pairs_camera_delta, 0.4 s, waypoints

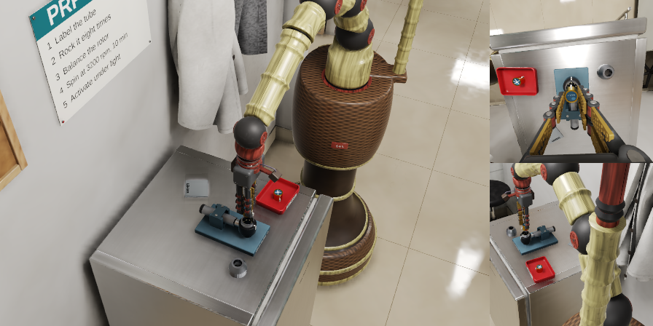R 9 121 1574, -2 71 71, -47 62 -63, 28. Base. Camera 1336, 2 -71 -70

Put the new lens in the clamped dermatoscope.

position x=+0 y=+8 z=+6 rotation rx=-0.4 ry=-1.2 rz=-1.6 grip=-9 | base forward=+1 left=+0 turn_left=+0.0
